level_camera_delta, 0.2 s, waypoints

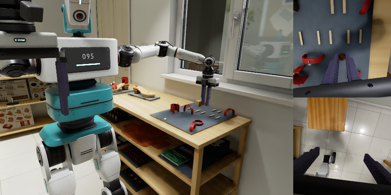R -238 153 379, 0 100 0, -76 0 -65, 128. L 371 372 1173, 0 100 0, 70 0 -72, 18. Base. Camera 472, 0 28 96, 100 -1 0

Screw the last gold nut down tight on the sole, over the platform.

R500500500 L513489508500429500482 B499500500
